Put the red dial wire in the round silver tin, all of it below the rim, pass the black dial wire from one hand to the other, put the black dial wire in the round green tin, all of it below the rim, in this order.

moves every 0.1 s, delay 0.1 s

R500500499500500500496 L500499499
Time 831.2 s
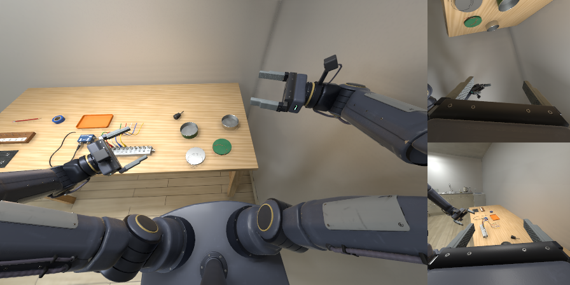C556 R533561345407507536535489593110e575528252 L434602323578507562446457572110e412532251

R498504500499501499500
R494512502498502496486
R487523505497504493500
R481534507496506490476
R478542508494508488500
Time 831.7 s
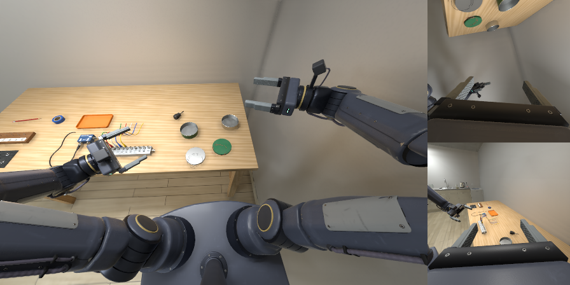C556 R529568346409514539538490592089e575528252 L434602323578507562446457573110e412532251

R476547509493509485486
R474550510492509484500
R475550510492510484491
R476550508493510484500
R477550507493510484489
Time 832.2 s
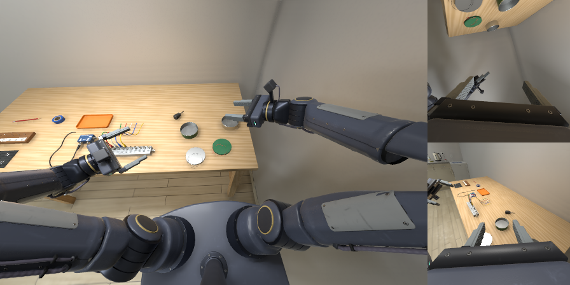C556 R516593352423542548549490586061e577528256 L434602323578507562446457572110e412532251

R479548506492509484500
R482543504492509485500
R485537503494508487489
R488530501496507489500 L501500499
R491525499496506491500
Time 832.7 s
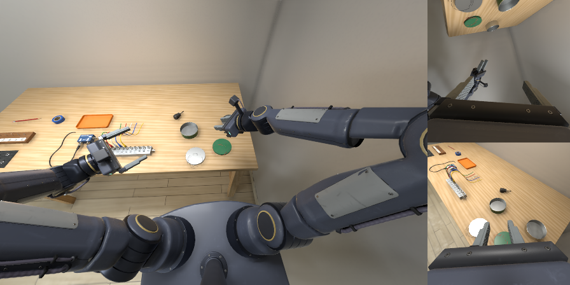C556 R506615355444565551558487580039e576529272 L434602323578507562446457572110e412532251

R493522498496505492500
R493523498496505492490
R493524497495506490500e453494507
R493526496495507489500e444495504
R493529495494508488496
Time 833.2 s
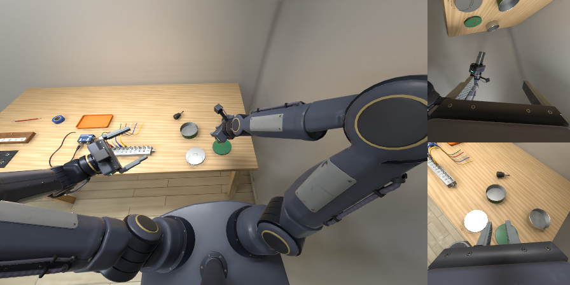C556 R502627354461577550563483575029e559527279 L434602323578507562446457572110e412532251

R493532492493509486500
R494533490493510484496
R495532488493510483500e416519483
R497532487493510483495e417527481
R499533488492509484500e421536482
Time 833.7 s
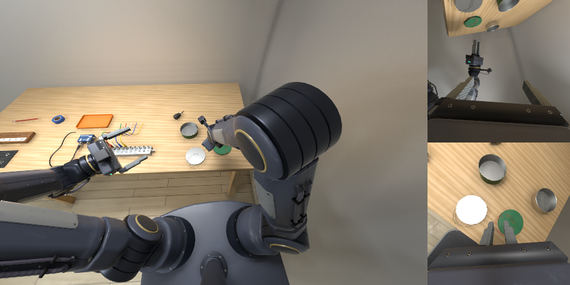C556 R499644350491589544569474567016e522530276 L434602323578507562446457572110e412532251

R501535491492509485500e428543487
R503538495493509486500
R504534499495507488500
R505526502496505492500e469533505
R505516503498503496500e480524504
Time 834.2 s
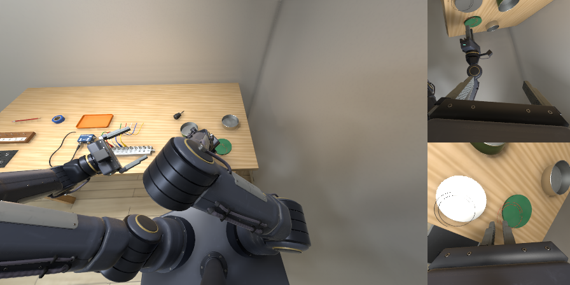C556 R500661347519593533571464560016e489550272 L434602323578507562446457572110e413532251

R503507502499501498500
R502503500
hold
hold
hold
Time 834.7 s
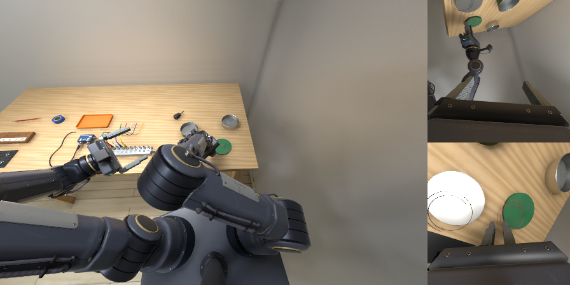C556 R501665348522593531571463560016e483557273 L434602323578507562446457572110e412532251

hold
L501499499
R501498499
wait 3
R503505500
R504511502
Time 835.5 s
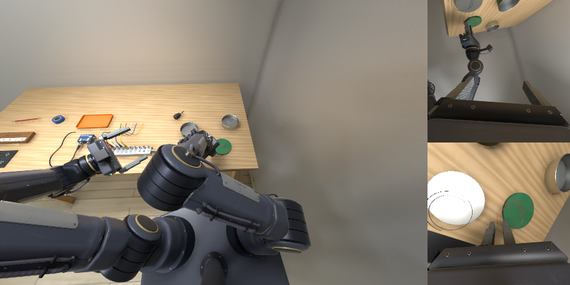C556 R501665348522593531571463560016e484557273 L434602323578507562446457572110e412532251

R505515504
R504516505
R503512503
R502507501
R502503500
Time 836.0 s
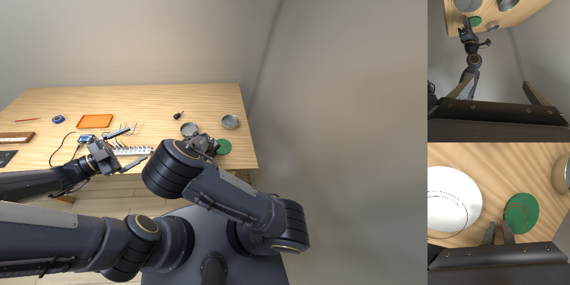C556 R502672350522593531571463560016e482560278 L434602323578507562446457573110e412532251

R502503501
R502503501
hold
R502502500500500500484
hold
hold
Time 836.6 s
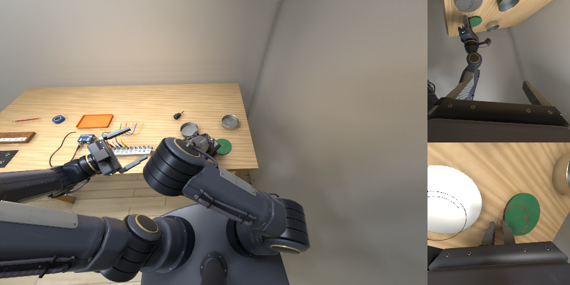C556 R503673351522593531571463560016e482561280 L434602323578507562446457572110e412532251

hold
hold
hold
hold
hold
hold
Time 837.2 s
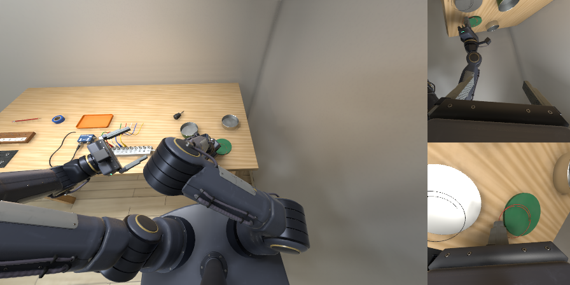C556 R503673351522593531571463560000e482561280 L434602323578507562446457572110e412532251

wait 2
R501492499
R501483500
R501476501
R502472503501500501500
R504467507
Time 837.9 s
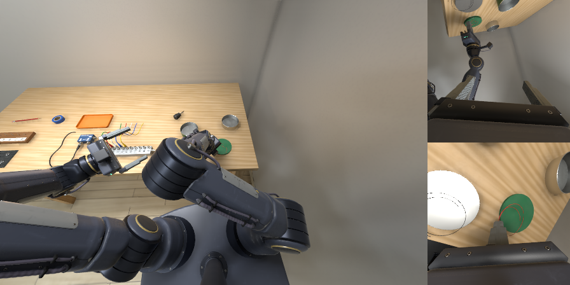C556 R503666351522593531571463560000e484558277 L434602323578507562446457572110e412532251

R506462513501500501500
R509459521502499502500
R512460528502499502500
R516468538502499502500
R518479545503499502500
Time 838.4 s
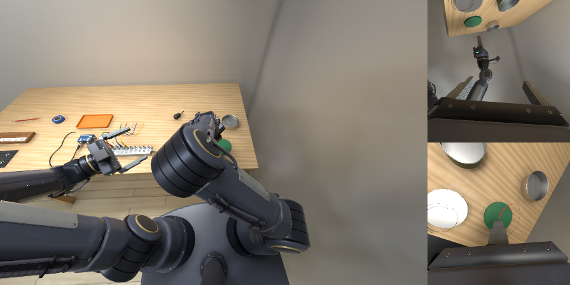C556 R507647361519592533572464560000e491549276 L434602323578507562446457572110e412532251

R521490549503500502500
R521496550503500502500
R520499550502499502500
R520499549502499502500
R519499545502499502500
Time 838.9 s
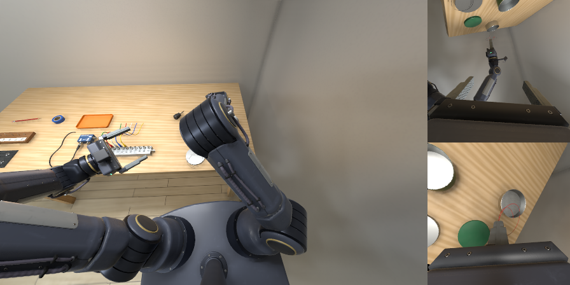C556 R517643387516592537572464559000e500550295 L434602323578507562446457572110e412532251

R515500538503499502500
R511500528
R508499519
R504499509501500501500
hold
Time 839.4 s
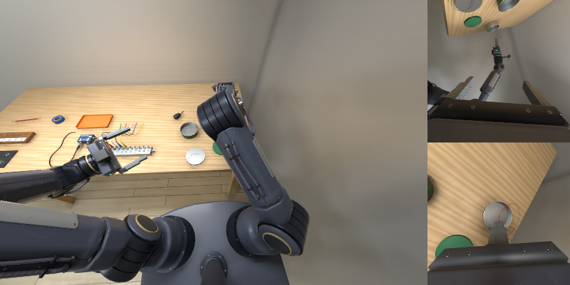C556 R523643403513591539572464559000e507556309 L434602323578507562446457572110e412532251

R501499499
hold
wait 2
R501503499498500502500
R501507499497500505500
R503511499495500508500
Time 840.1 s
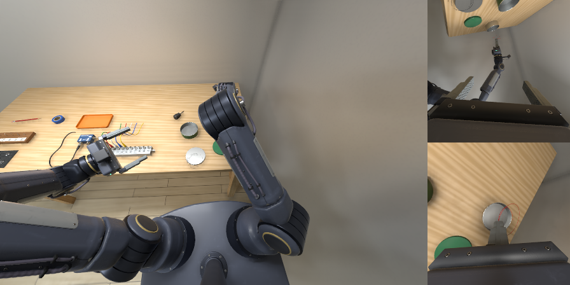C556 R523644403512591539573465559000e507556310 L434602323578507562446457572110e412532251

R504513498494499510500
R503515498494499511500
R503517498494500511500
R502521498495500508500
R502524499497500505500
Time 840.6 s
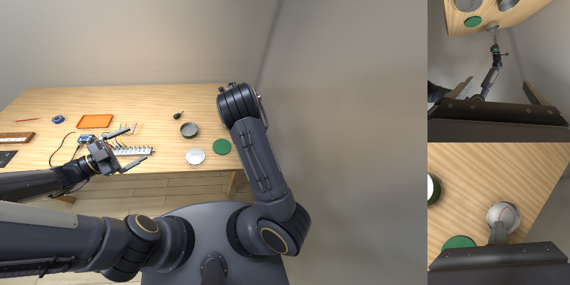C556 R524651402496595530577484562000e518556317 L434602323578507562446457572110e412532251

R500526499498500503500
R499527499
R498524500
R497521501
R499516502
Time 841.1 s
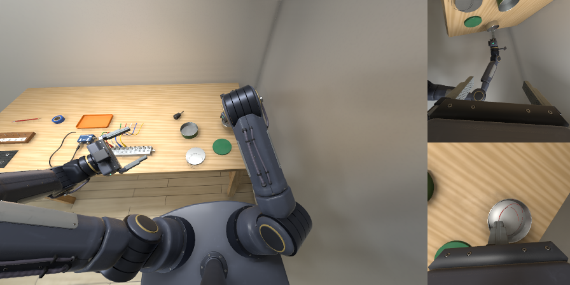C556 R523664402492596526578490562000e521563323 L434602323578507562446457573110e412532251

R500512502
R500507501
R501504500501500500513
hold
R501499499500500500500
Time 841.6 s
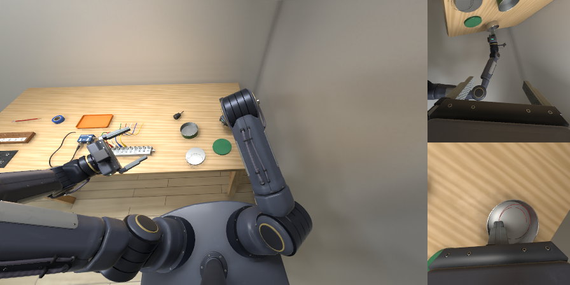C556 R523670403492596527577489562000e520566326 L434602323578507562446457572110e412532251

R501499499
hold
hold
hold
R501491499 L506505500500501503494
R500481499500500501507 L512511500499501507482
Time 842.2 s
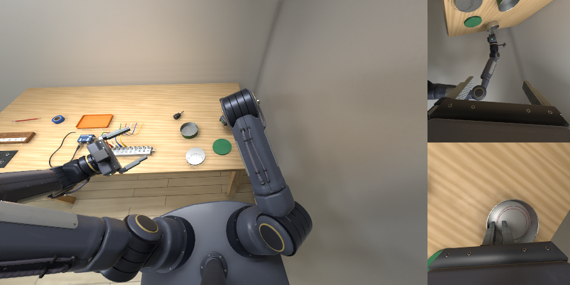C556 R523670403492596526577489562013e520567326 L434602323578507562446457572110e412532251

R496470494498499503500 L520519501497502511500
R491466487496498505515 L526525502497503514470
R485462478493496507500 L530530503496503517500
R480462472491495510500 L531532503496503518484
R477463468489495512500 L530532504496504519500
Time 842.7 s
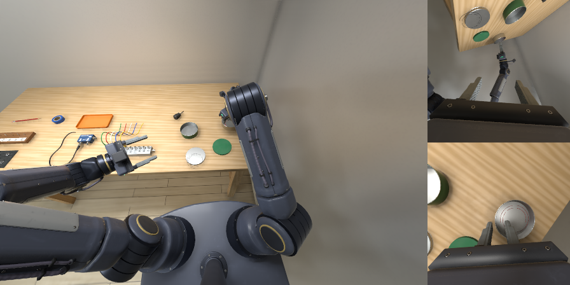C556 R519656399485597521576498565028e523557320 L444613324577525558458451576075e413531251

R476465467489495512500 L529532505495504519488
R475465466489495512500 L527531506495503520500
R475465465489495512500 L525531506496503520486
R478468469490496511500 L521529506496504519500
R481473474491496509500 L519528505495504519491
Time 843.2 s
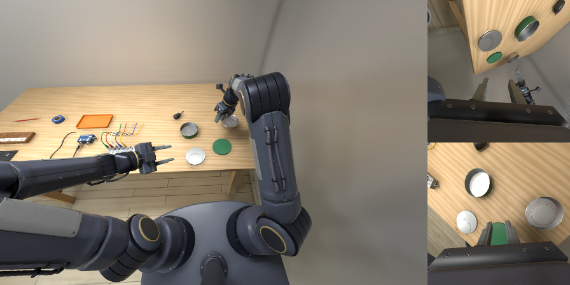C556 R507638383464593502568525569028e529546312 L458629327567554551481446582036e413532255

R486480481493497507500 L516526503496503520500
R491486486496498505500 L515526499496503520495
R496493492 L513526495495504520500
L511525492495504519495
R500499499499500500500 L510527492496503519500
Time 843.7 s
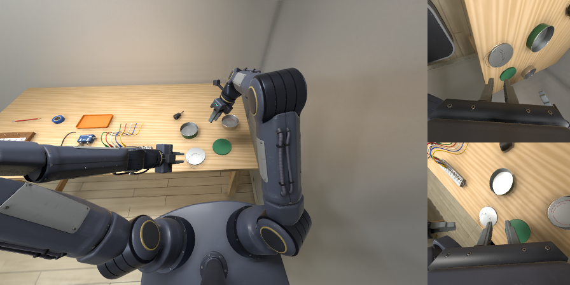C556 R500629374455589491562538569028e533542309 L466644328548577541505451587022e414533267

L509530493496503519500
L509532497497503517500
L509533501497503515500
L507527502498502510500
L504518502499501506500
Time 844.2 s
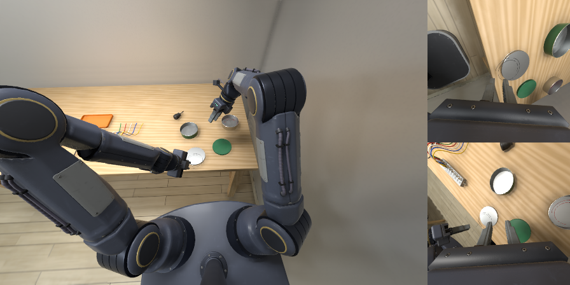C556 R500629374455589490562539568028e532543309 L471659326524591534523461589017e430535286

L502509501
L501504501
hold
hold
hold
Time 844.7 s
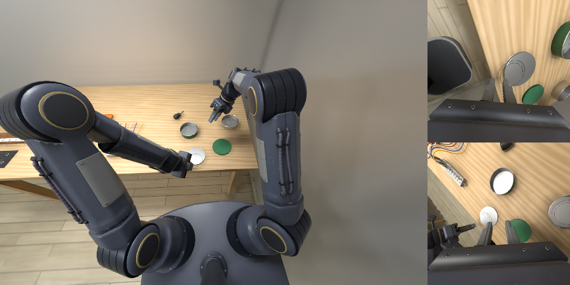C556 R500629374455589490562539568028e532543309 L472665328519593533526463589017e433539293

hold
hold
R499500499 L501499498
hold
L500499498
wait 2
L501505501
L502511504500501500500
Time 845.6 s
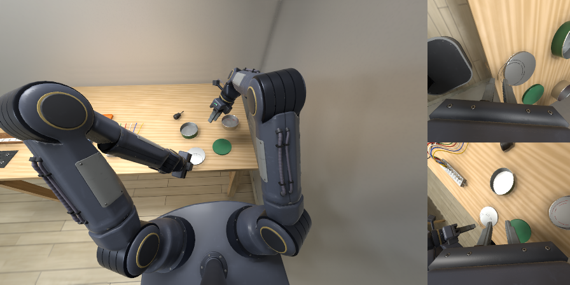C556 R500629374455589490562539568028e532543309 L472664327519593533526463589017e433539292

R500499499 L503516506
L504516506
L503512504
L502507502
L501504501
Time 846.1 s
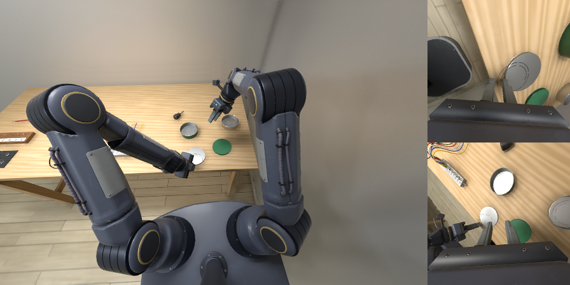C556 R500629374455589490562539568028e532543309 L473672330520593532527463589017e430546301

L501503500
L501502500
L501503501500500500483
hold
hold
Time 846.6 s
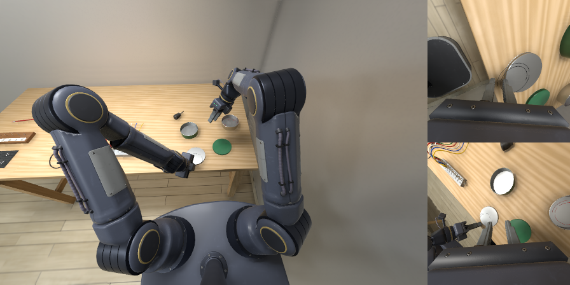C556 R500629374455589490562539568028e532543309 L474673330519593532527463589017e430547303

hold
hold
hold
hold
hold
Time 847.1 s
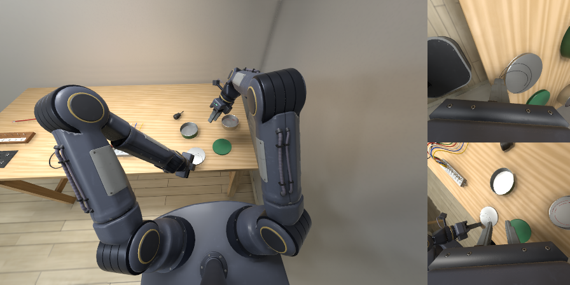C556 R500629374455589490562539568028e532543309 L474673331520593532527463589000e430548304

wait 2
R498500499 L500491499
R496502498 L500483499
R493503497 L499476500500502500500
R492504497 L498475502500504500500
R490504498 L498472507501508499500
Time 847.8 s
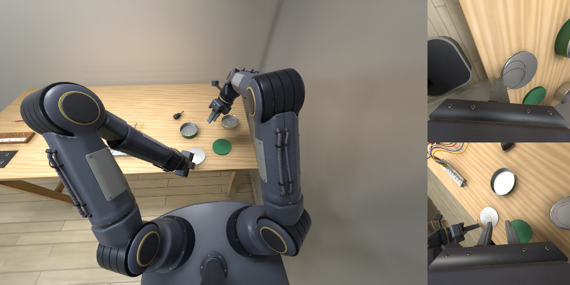C556 R498630373455589490562539568028e531543309 L474668330520593532528464589000e434542297

R489505498 L498471511502511498500e538477467
R486506498 L496469515502515497500e526484473
R484507497 L492470516501517497500
R483507497 L490472520501519497500
R485507497 L490479522501518497500
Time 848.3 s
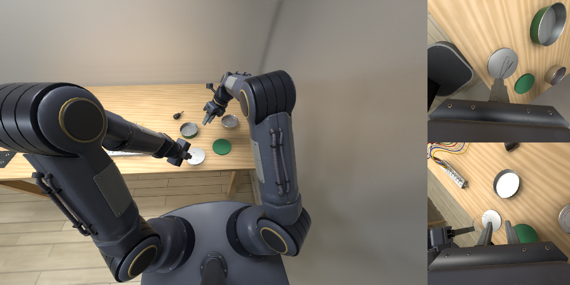C556 R491633372455589490561539568028e527545310 L471651338532591528547460578000e447531281

R487506497 L488485527502518497500
R489505497 L487490529502518497500
R491504498 L488495529502517497500
R492503498 L489498527502515498500
R494502498 L493500519501511498500
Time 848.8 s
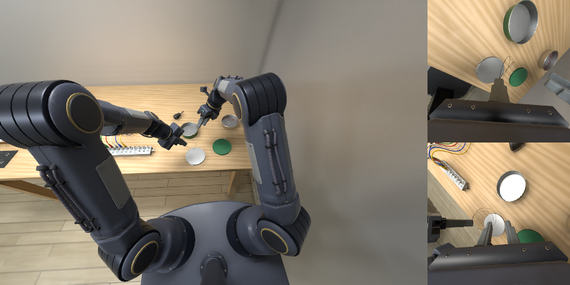C556 R485636372455589490562539568028e525546310 L466645351543588519566455561000e443534288

R496501498 L495499512501507499500
L498499506
hold
hold
L500499499500500500500
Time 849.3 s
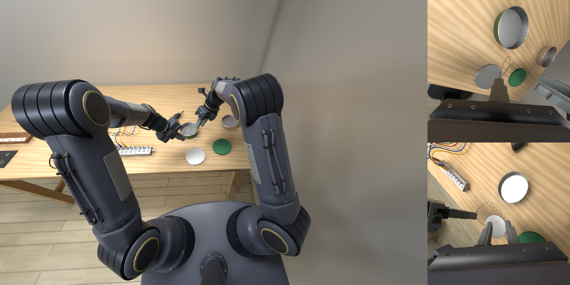C556 R483637371455589490562539568028e524546310 L463646357546587515571453552000e441538293

hold
hold
R499503499502501502500
R497508498503502504500
R495512497505504507500
R493516496507506510500
